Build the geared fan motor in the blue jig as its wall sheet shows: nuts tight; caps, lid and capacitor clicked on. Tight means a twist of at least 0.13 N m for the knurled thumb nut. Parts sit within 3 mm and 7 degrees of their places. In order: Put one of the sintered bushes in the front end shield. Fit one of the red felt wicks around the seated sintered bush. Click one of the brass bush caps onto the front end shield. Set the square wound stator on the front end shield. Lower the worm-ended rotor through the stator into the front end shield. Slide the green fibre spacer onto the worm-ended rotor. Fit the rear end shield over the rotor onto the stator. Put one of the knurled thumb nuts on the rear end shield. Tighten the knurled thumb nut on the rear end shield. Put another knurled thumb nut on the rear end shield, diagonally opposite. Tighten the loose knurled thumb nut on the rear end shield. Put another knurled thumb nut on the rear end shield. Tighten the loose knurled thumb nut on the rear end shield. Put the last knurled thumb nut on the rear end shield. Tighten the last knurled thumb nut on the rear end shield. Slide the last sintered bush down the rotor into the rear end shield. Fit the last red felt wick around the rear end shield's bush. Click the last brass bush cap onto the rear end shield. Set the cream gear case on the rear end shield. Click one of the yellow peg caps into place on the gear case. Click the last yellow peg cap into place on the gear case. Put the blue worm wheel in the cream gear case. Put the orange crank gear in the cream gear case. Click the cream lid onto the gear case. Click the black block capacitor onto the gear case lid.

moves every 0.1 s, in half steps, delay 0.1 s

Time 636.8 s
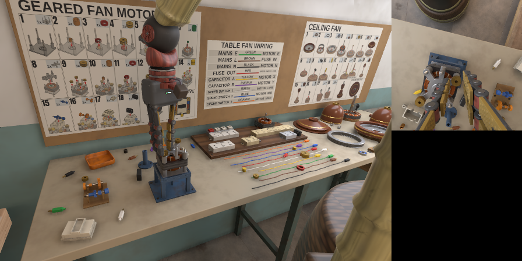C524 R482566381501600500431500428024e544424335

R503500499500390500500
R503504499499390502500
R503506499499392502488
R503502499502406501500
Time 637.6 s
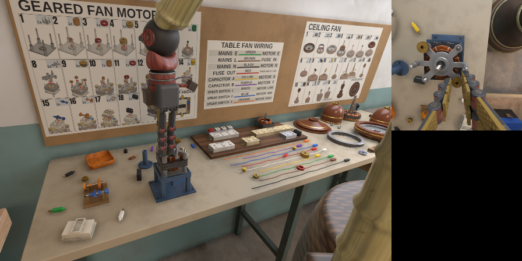C524 R482568381501600500546500411018e543425335

R503498499500600500500
R503498497500610500500
R503498497500610500490
R503498497500610500500
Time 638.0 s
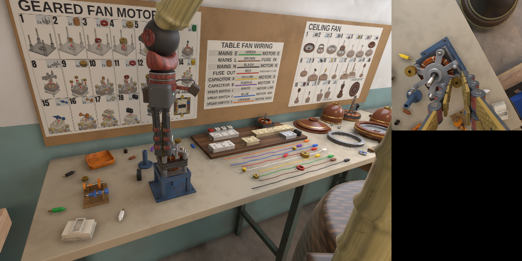C524 R482568381501600500482500402018e543425335

R503498497500610500500
R503498497500612500500
R503498497500612500500
R503498497500610500500
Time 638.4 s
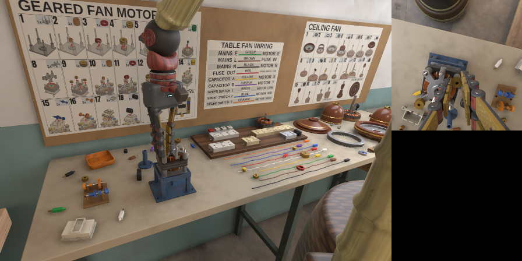C524 R482568381500600500417500444017e543425335

R503496497500610500500
R503496497501610498500
R501498496501612498500
R501498496500612500500
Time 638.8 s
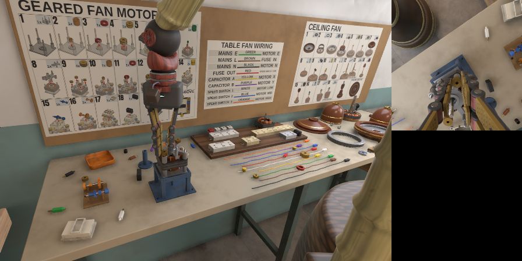C524 R482568381500600500402500520017e543425335

R501498496500610500500
R501498496500610500500
R501498496500610500500
R501498498500612500500
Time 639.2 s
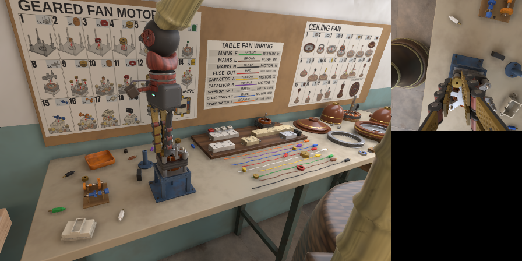C524 R482568381501600500446500584017e543425335

R501498498500608500510
R501498498500594500507
R501498498500572500500
R501498498500542500500
